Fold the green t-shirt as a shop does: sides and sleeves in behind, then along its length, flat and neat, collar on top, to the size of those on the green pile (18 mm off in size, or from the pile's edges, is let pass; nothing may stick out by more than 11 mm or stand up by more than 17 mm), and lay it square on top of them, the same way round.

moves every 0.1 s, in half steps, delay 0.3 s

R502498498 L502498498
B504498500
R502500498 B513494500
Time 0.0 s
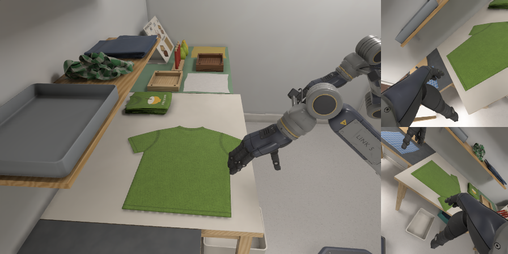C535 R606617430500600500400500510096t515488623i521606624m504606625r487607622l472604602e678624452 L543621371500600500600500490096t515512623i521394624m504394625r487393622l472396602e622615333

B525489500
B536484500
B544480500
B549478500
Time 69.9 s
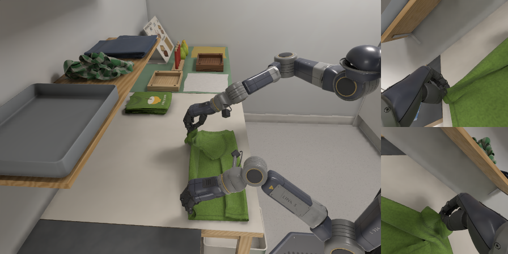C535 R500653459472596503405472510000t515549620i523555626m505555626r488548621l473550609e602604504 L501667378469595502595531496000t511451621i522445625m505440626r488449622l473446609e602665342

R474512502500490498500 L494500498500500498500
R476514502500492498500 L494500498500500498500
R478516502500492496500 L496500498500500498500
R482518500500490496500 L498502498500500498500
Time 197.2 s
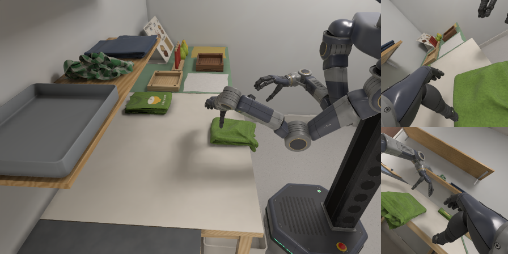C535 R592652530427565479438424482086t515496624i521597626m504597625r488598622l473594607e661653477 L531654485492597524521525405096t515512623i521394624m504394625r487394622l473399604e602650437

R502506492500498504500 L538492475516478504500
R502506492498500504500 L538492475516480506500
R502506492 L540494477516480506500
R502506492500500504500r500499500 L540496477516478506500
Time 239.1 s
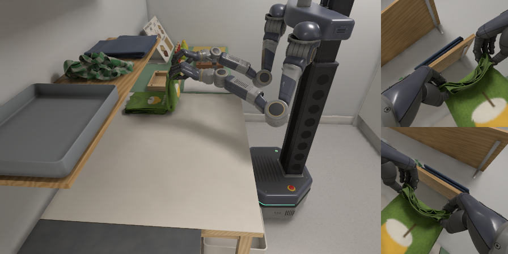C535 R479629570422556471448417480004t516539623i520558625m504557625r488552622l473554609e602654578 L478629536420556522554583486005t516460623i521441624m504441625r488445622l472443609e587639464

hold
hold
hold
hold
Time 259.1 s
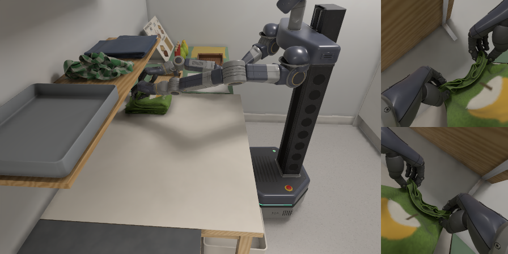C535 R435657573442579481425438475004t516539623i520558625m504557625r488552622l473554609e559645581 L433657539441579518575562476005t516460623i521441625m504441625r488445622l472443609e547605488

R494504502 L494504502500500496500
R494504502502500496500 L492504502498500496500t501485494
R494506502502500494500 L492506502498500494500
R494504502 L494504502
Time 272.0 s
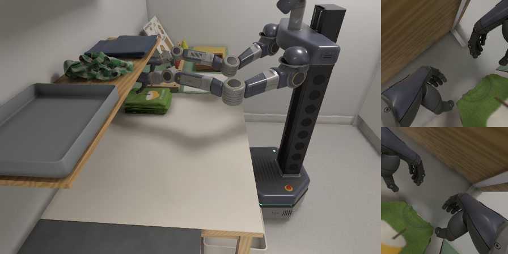C535 R432642574441579484424439479051t515514624i521580625m504580625r487580622l472582609e557634579 L428643537441579518575561477051t515486624i521420625m504420625r488419622l472418609e547626485

R510498502 L510498500e502522508
R516498500500500498500 L516496500500502498500e502508498
R522498500500500496500 L522494498498502498500
R528496500502500496500 L528496498498502496500
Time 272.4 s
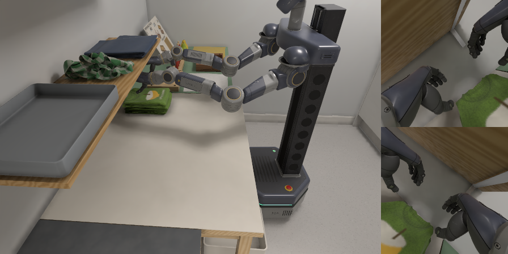C535 R432643574441579484424439479051t515514624i521580625m504580625r487580622l472582609e557634579 L428643537441579518575561477051t515486624i521420625m504420625r488419622l472418609e547636488

R534496500502500494500 L534498498498504494500
R538498501502500494500 L538498497498504494500
R538498501500500494500 L538498499498504494500
R538498501502500494500 L538498499498504494500
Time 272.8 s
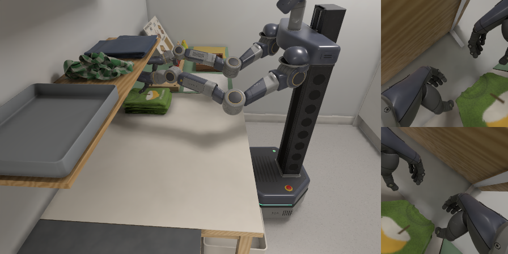C535 R436642574442580484423440478051t515514624i521580625m504580625r487580622l472582609e559635575 L432642537443580518576560475051t515486624i521420625m504420625r488419622l472418609e549638486

R538498501502500492500 L538496497498504492500
R538498501502500492500 L538496497498504492500
R536498501500502494500 L538496499498504494500e512498478
R536498501500500494500 L536498499498506494500e512496478
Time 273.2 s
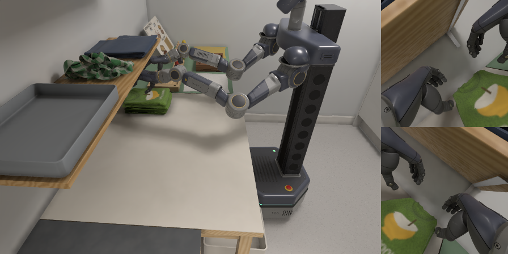C535 R444642574446583485420444478051t515514624i521580625m504580625r487580622l472582609e564636571 L440643536447583519578556472051t515486624i521420625m504420625r488419622l472418609e552640481

R534498500502500494500 L532498496498504494500
R528498502502500494500e512496488 L528496498498504496500
R522498500e508494490 L522498500498502496500
R514498502500500498500 L514498500
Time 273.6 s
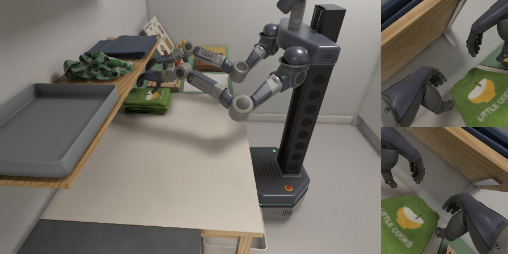C535 R452642573450586486417448477051t515514624i521580625m504580625r487580622l472582609e568638567 L448642535452586519580552469051t515486624i521420625m504420625r488419622l472418609e554640476

L508498502
hold
hold
hold
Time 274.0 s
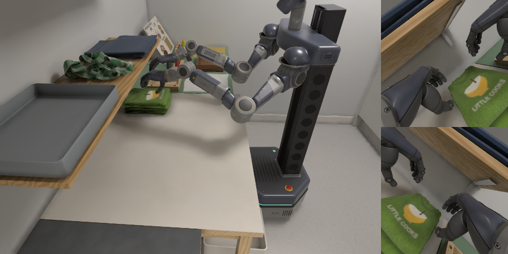C535 R457642573453587487416451477051t515514624i521580625m504580625r487580622l472582609e570637564 L453642534455587519581549467051t515486624i521420625m504420625r488419622l472418609e556640473

hold
Lt501500501i500499500
Lt520493501i501486499m500493501r500498500l500499500
Lt545468491i503463492m500477503r499488500l499494499
Lt551446474i504448480m500447492r498469497l495485496
Lt530432459i504459478m501444482r496450485l491470485
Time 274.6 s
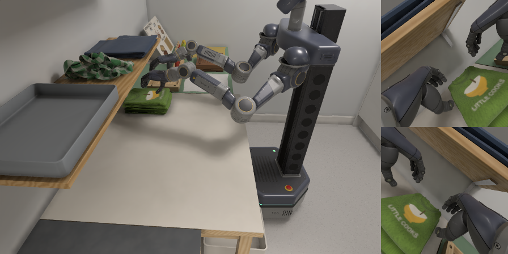C535 R457642573453587487416451477051t515514624i521580625m504580625r487580622l472582609e570637564 L453642534455587519581549467053t521485625i521416625m504418626r488419622l472418609e556640473

Lt494438458i502478484m501462481r496456481l491472483
Lt483461472i501492493m500484489l493478482
Lt491485488i501493493m500491492r499490492l497488489
Lt495496498i501496495m500493493r499493493l498494494
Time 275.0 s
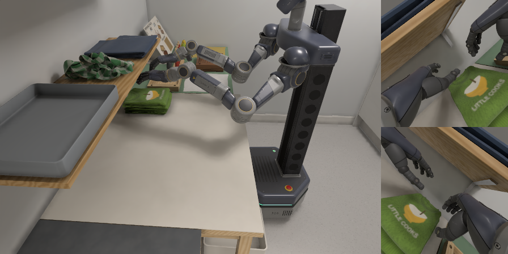C535 R457642573453587487416451477051t515514624i521580625m504580625r487580622l472582609e570637564 L453642534455587519581549467038t571413586i526363604m504358612r484369610l464389597e556640473

Rt501500500i500502500 Lt497499501m500494494
Rt521511500i501515499m500508502r500502500l500501500 Lt496498500i500498498l500499498
Rt546533491i503535493m500523503r499512500l498506499 Ll500499498
Rt551555474i505551480m500553491r498532497l495515496 Lt501500499r500499499
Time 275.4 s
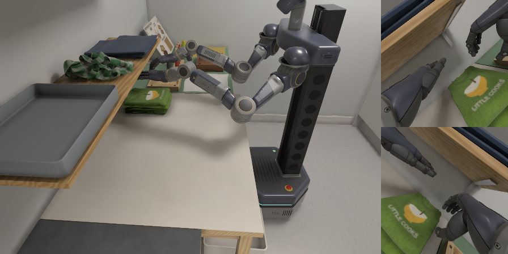C535 R457642573453587487416451477051t515514624i521580625m504580625r487580622l472582609e570637564 L453642534455587519581549467029t558397575i527358599m504349604r482357600l460377586e556640473

Rt529567458i504542478m501556482r496551485l491529486
Rt496559458m501539481r497544481l491530481 Lt499500500i500498497
Rt485536474i501508492m501516488r498525485l494521484 Lt499500500
Rt488515489i501506493m500510490r499510491
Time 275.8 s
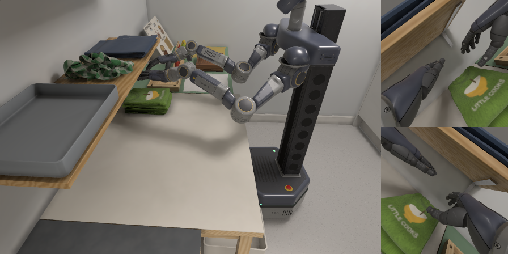C535 R457642573453587487416451477053t569555609i525625613m503620624r486604621l469593607e570637564 L453642534455587519581549467030t556396574i527357598m504346602r482355598l461379588e556640473

Rt494504498r499507493l498505494 Li500499498
Rt495502501
Rm500502498e500498502 Li500499498e500496502
Rl500501499e500494502 Le502494502
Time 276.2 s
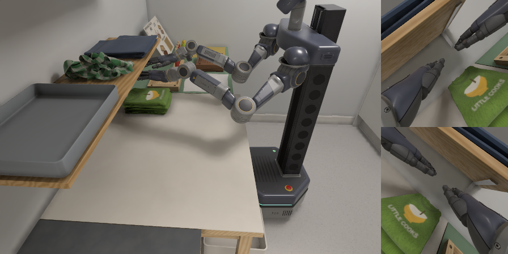C535 R457642573453587487416451477029t559602575i527641599m504650605r483640602l461620588e570637564 L453642534455587519581549467030t556396574i526357598m504346602r482355597l461379588e556640473

R504500502t500501499e502492502 Le502492502
Rt501500499e504490504 Le504490502
Rt499501499e504488504 L502500502e506486504
Re504484504 Le506484504
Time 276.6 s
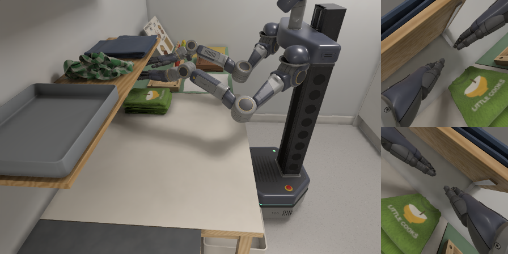C535 R457642573453587487416451477030t555603576i527643597m504653602r482644598l460623585e570636564 L453642534455587519581549467029t556396574i526359600m504346602r482355597l461379588e556639473

Rt500500499e504484506 Le506484504
Rt501500500e504482506 Le508482504
Rt501500500e504482506 Le508480504
Re504482506 Le506482504
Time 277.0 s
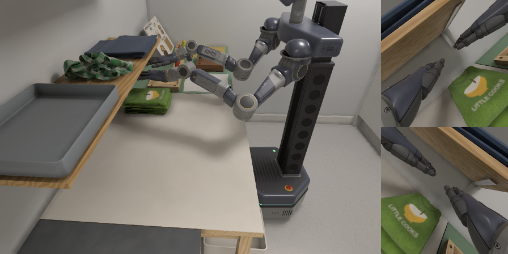C535 R457642573453587487416451477029t555604574i527643597m504653602r482644598l460623585e572634565 L453642534455587519581549467029t556396574i526359600m504346602r482355597l461379588e558636473

Rt499500500e502484506 Le506482504
Rt501499500e502484506 Le504484504
R502498502t499500500e502488506 Le504486504
Rt500500501e500492506 L504496502
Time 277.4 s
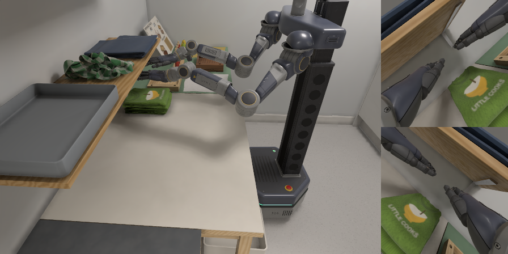C535 R457642573453587487416451477029t556604574i527643597m504653602r482644598l460623585e573630566 L453642534455587519581549467029t556396574i526359600m504346602r482355597l461379588e560632474

R502496502t499500500
hold
hold
R502498502
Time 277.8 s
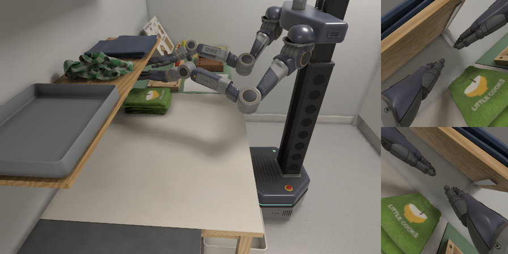C535 R457642573453587487416451477029t556604575i527643597m504653602r482644598l460623585e574627566 L453642534455587519581549467029t556396574i526359600m504346602r482355597l461379587e561630474

hold
Rt500501500
R504500500 L502500502
R504504500 L504504504500502500500
R506510498 L506510506
R506516496t501499500 L508516506
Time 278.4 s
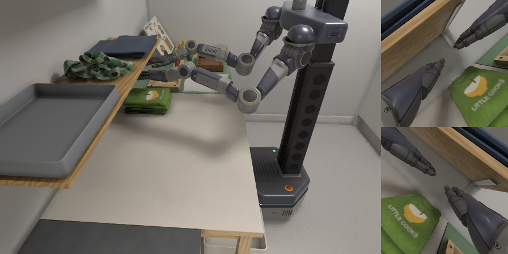C535 R457642573453587487416451477029t556604574i527643597m504653602r482644598l460623585e574627566 L453642534455587519581549467029t556396574i526359600m504346602r482355597l461379587e561629474

R508520494 L510520508498502500500
R510526494t500499500 L512526510
R510530494 L512530510500502500500
R508530494 L510530508500502500500
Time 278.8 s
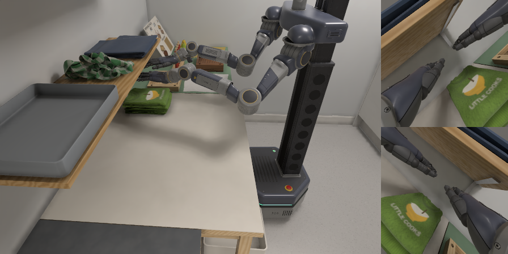C535 R457645573453587487416451477029t555604574i527643597m504653602r482644598l460623585e575629566 L454645535455587520580549466029t556396574i526359600m504346602r482355597l461378587e562631474

R508530494t499501500 L510530508500504500500
R508530494e508508502 L510530508
R508532496 L508530508498502500500
R506530496t501500500 L508530506498502500500
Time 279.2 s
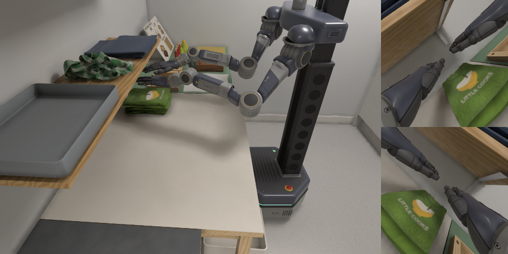C535 R459651571453587487416451477030t555603574i527643597m504653602r482644598l460623585e578633567 L456651536456587520580549465029t556396574i526359600m504346602r482355597l461378587e564635475

R506532498t501500500 L508532506500502500500
R506530498 L506530504500502500500
R504530500 L504530504500502500500
R504530500t501500500 L504530504
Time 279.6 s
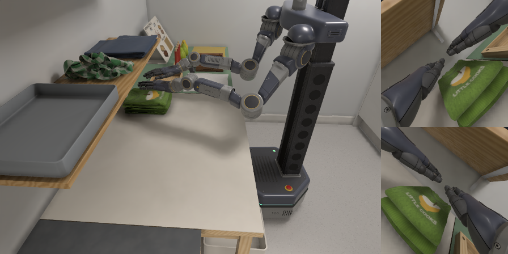C535 R460658569453587487416451477029t555604574i527643597m504653602r482644598l460623585e580636568 L457658538456588520579548463029t556396574i526359600m504346602r482355597l460378587e565637476

R504530502 L504530504
R502528500t501499500 L504526504
R502522500t499500500 L504522502
R502516502t498501501 L502514502
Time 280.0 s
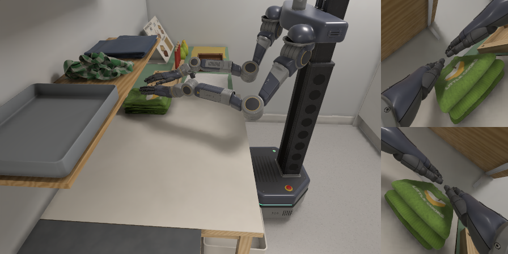C535 R461665569453587487416451477029t556604574i527643597m504653602r482644598l460623585e582639569 L458665538456588521579548462029t556396574i526359600m504346602r482355597l460378587e567640477

R502508502 L502508502
R502502502 L502504502
Rt501500500
Rt501500500
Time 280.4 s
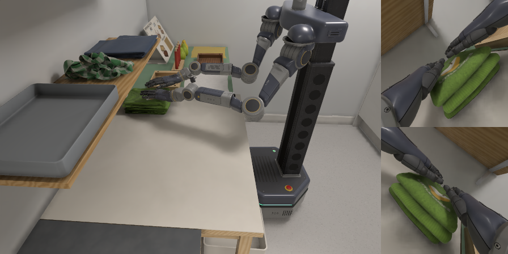C535 R461671569453587487416451477029t556604574i527643597m504653602r482644598l460623585e582642571 L458671538456587521579548462029t556396574i526359600m504346602r482355597l460378586e568642478

hold
R502500502t501500500
R502504502t499500500 L502502502
R502508502t500500499 L502506502
R502510502t499500500 L504508502
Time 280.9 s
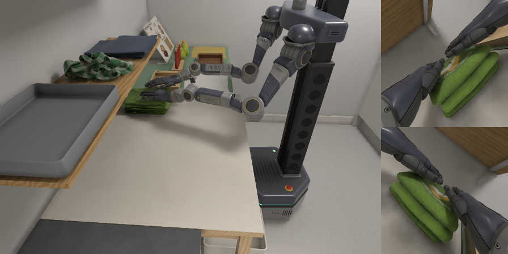C535 R461671569453587487416451477030t557603574i527643597m504653602r482644598l460623585e582642571 L458671538456588521579548462029t556396574i526359600m504346602r482355597l460378586e568642478

R502510502t499501500 L504506502
R502510500500500500500t498501500 L502506502
R502510500 L502506502
R502510502 L502506502
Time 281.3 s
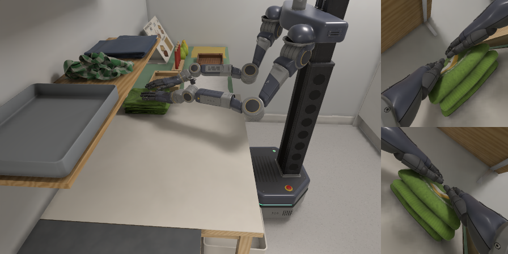C535 R461673569453587487416451477030t557603574i527643597m504653602r482644598l460623585e582643572 L458673538456588521579548462029t556396574i526359600m504346602r482355597l460378586e568643478

R502510502 L502504502
R502510502 L502506502
R502510502 L502508502
R502510502 L502510502
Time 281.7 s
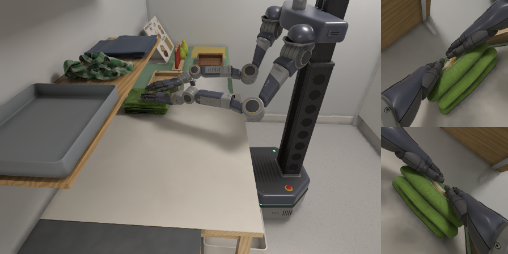C535 R461676569453587487416451477029t555604574i527643597m504653602r482644598l460623585e583644573 L458675538456588521579548462029t556396574i526359600m504346602r482355597l460378586e568643479

R502510502 L502510502
R502510502 L502508502
R502508502 L502506502
R502506502 L502506502
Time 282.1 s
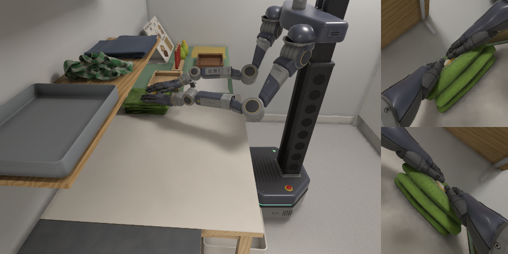C535 R461679569453587487416451477029t555604574i527643597m504653602r482644598l460623585e583645574 L458677538456588521579548462029t556396574i526359600m504346602r482355597l460378586e568643479

R502506502 L504506502
R502508500t500500501 L504508502
R502508500 L502508500
R502508502 L502510502
